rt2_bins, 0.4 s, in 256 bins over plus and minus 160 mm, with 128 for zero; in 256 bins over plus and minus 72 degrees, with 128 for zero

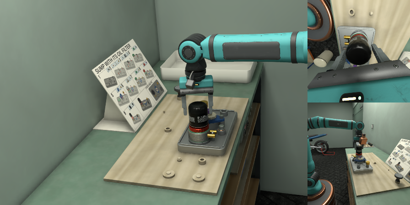R 598 -141 158, 0 0 -100, 99 17 0, 76. Camera 385 1150 788, 25 -88 -41, -97 -23 -10

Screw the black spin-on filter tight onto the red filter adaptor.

0 128 128 128 128 127 207 79
